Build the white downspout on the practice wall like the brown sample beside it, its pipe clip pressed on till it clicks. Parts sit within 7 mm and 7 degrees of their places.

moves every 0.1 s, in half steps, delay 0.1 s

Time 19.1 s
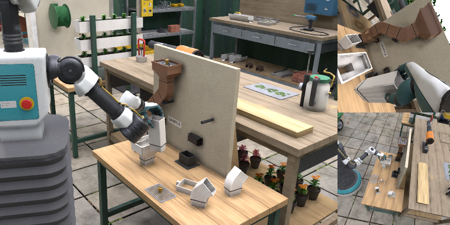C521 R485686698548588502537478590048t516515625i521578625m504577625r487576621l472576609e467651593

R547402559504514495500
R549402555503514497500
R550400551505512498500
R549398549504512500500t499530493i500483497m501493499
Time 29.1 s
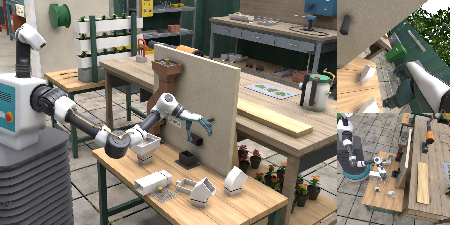C521 R537687652532590472594466500087t515496625i521598626m503597626r487595623l472598606e446678609

R418580514527524492500r500505499
R418580509527522492500
R415578506529522493500
R415576502530522491500
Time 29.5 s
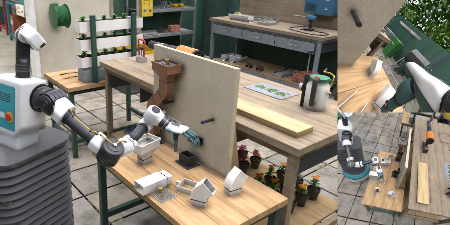C521 R522704655534592483590463479096t515489623i521604625m503604626r487605621l472603603e439685602

R410574497532520491500
R407572494534518492500
R407568490535518495500
R407566485536518496500
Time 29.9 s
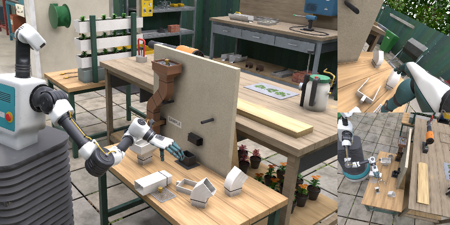C521 R505719656538592497584464460096t515489623i521604625m503604626r487605621l472603603e429692595

R408564481536518496500
R409558480536516497500
R410552478538516498500
R411548474538516498500
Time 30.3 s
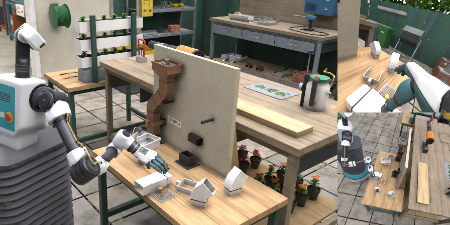C521 R488731653542590515577473442096t515489623i521604625m503604626r487605621l472603603e415697587

R417542474538516498500
R424534475537516500500
R441522480535514499500
R459512485529512497500
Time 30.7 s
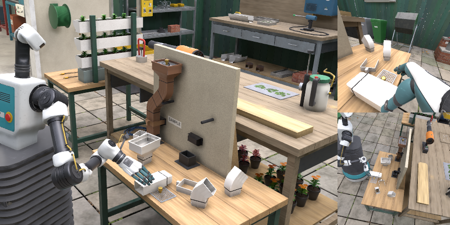C521 R472740648545583532570489429096t515489623i521604625m503604626r487605621l472603603e400698578

R475504492520508498500
R484500496512506498500
hold
hold
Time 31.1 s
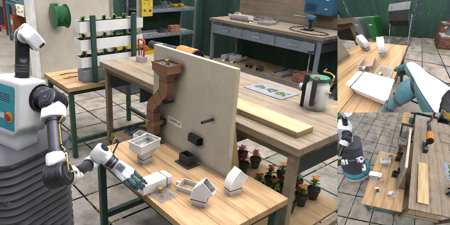C521 R466742646549577541565500424096t515489623i521604625m503604626r487605621l472603603e394695574

R499498502500500500500
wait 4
R499498502
R501500503
hold
R499498502
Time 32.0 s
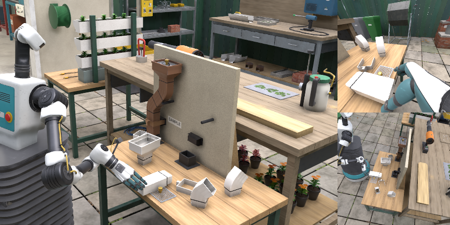C521 R466742646549576542565500424096t515489623i521604625m503604626r487605621l472603603e393696574

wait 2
R511514511
R523532523
R529544529
R530544527t500504501i500496501m501496500r500496500l500497502
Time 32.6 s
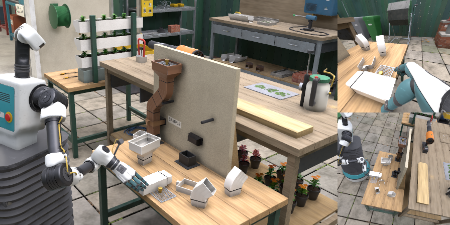C521 R468745648549576542564500424096t515489623i521604625m503604626r487605621l472603603e392699577

R525538523t500509502m501499500
R519528517t500504501m500497500
R509514510t500509502i500496501
Rt500518502i500491502m500495500
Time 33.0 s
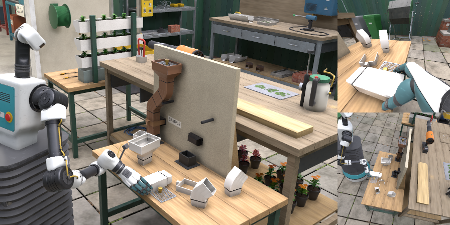C521 R473753652549576542565500424091t515496625i521600626m504602626r487601621l472601604e390707585

Rt500503500i500499500m500499500
Rt500509501i500494501m500498500r500495500l500496502
Rt501517501i500487502m500496501
R500494500t501523500i500486502m500494500
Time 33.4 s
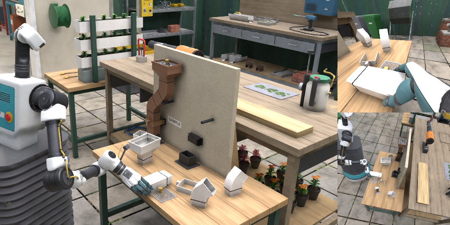C521 R474754653549576542565500424081t515503626i521597626m504599626r487600621l472600605e390708586

R500482500t501521499i499485501m500494500r500497500l500498501
R500466500t501520499i499483501m500495500
R499450502t502520499m500495500r500498500l500498501
R497440501t503521499i499486501
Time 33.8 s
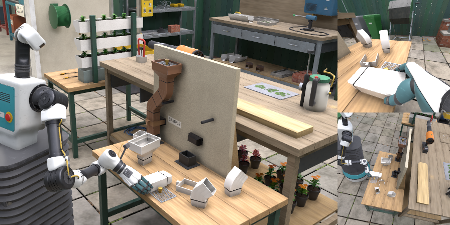C521 R474752653549577541564500424073t514507626i521594627m504594626r487595621l472596607e392706585

R497440501i499487501
R497446501
R499464502
R497482501500500500500
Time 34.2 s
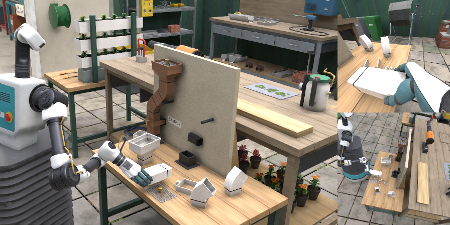C521 R474741653549577542565500424072t514507626i521593626m504594626r487595621l472594607e398701581

hold
hold
R499498502
R500494504494494500500
R505488509484482498500
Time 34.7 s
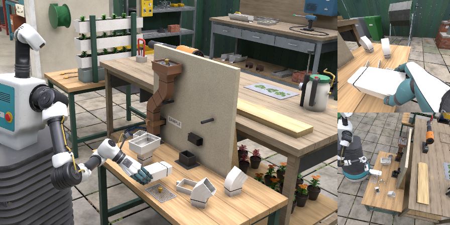C521 R474739653549577541565500424072t515507626i521593626m504594626r487595621l472594607e400700580

R508484516476472496500
R513482525471468497500
R517478533469468496500
R521476537469466496500
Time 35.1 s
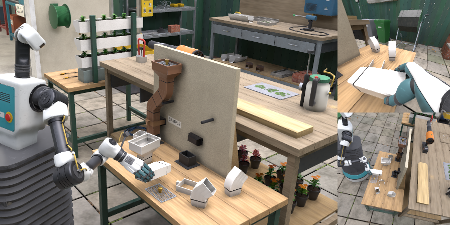C521 R475737655544582537576489435072t514507626i521593626m504594626r487595621l472594607e403699580

R525476543472464495500
R527476544474464496500
R528476546474464496500
R529474549474464496500
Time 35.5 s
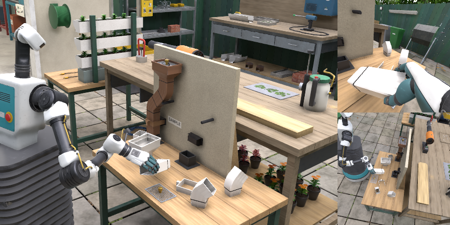C521 R480733663538587530588476458072t515507626i521593626m504594626r487595621l472594607e408700584

R529472549474464496500
R529472549474464494500
R529474549474464494500
R529474549474462494500t504521499
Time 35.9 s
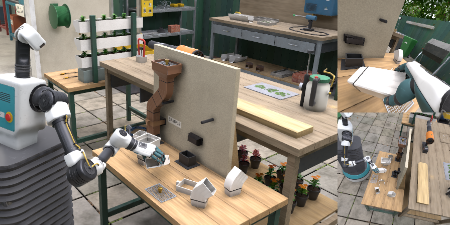C521 R486729671534591523594468486072t515507626i521593626m504594626r487595621l472594607e414701590

R529472549474462494500
R528472546475462492500
R528474546477462493500
R529474545477462493500
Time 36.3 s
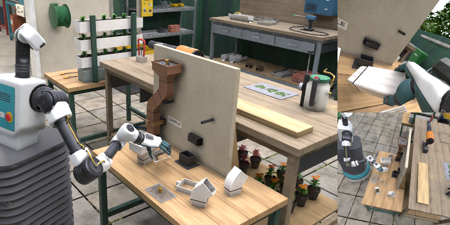C521 R492725681533593515592465516072t516507626i521593626m504593626r487594621l472594607e419703597

R529474545477462493500t501521499
R527472544478462491500
R527474544480462490500
R526474541480462490500
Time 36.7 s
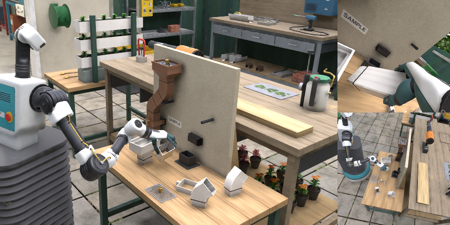C521 R498720689535593509583465544072t516507626i521593626m504593626r487594621l472594607e424703605

R527474539480460490500
R527474539480460490500
R528476537481460488500
R528478537481460488500
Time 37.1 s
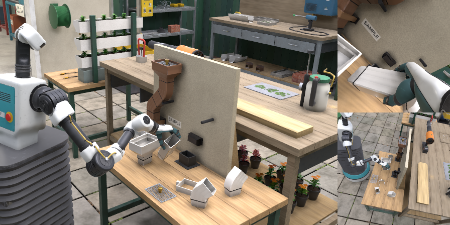C521 R503717696538592506568468566072t516507626i521593626m504593626r487594621l472594607e429702612

R526478537482460486500
R526478537484460487500
R525480534485460485500
R527482533485460485500
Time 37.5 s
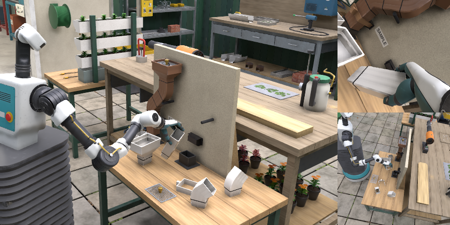C521 R509713704544590506545473585072t516507626i521593626m504593626r487594621l472594607e433700620

R526482532487460484500t500521499m501496500r500499500
R526482532487460484500
R526484530488460482500
R527486529488458482500r500495501
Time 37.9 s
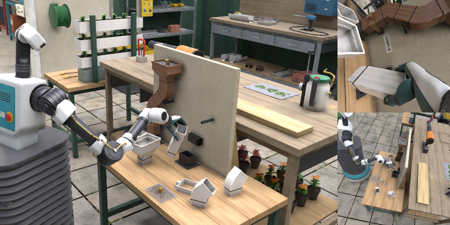C521 R516710711551585511514479597072t515507626i521593626m504594626r487594621l472594607e437698628

R526490526490458483500
R527490524492460482500
R525492523493460480500
R524492521495460481500r500497500
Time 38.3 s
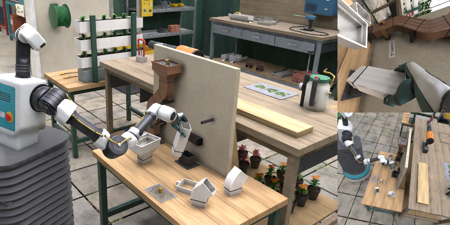C521 R522709717557580520485486598072t515507626i521593627m504593626r487593622l472594607e441693636

R520494519496458479500
R520496515498458480500
R515498511499462480500
R508498506501466483500
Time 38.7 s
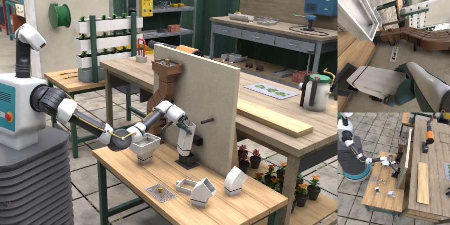C521 R527708722560573534457493590072t515507626i521593627m504593626r487593622l472594607e445687642

R504498502499474487500
R500498500499482491500
R498498499
R496496498501496498500
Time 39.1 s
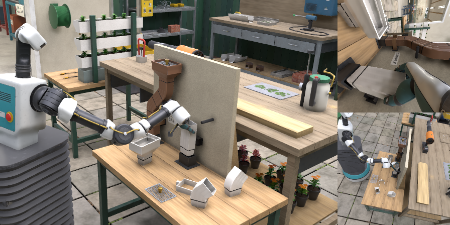C521 R529709723559567545441498581072t515507626i521593626m504593626r487593622l472594607e447683645

hold
hold
hold
hold
hold
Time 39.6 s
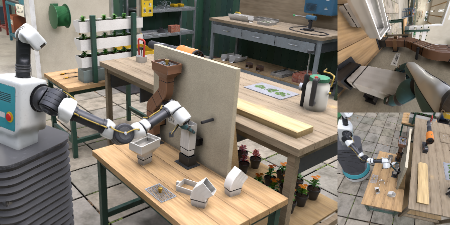C521 R529709723558567546439498579072t515507626i521593626m504593626r487593622l472594607e447682646

hold
R494494498
hold
hold
R496494498
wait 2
R496492498500498496500
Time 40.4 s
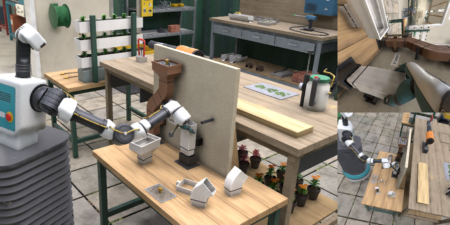C521 R529709723558567546439498580072t515507626i521593626m504593626r487593622l472594607e447683645

R498492499502498494500
R498496499
R496504498
R496510500
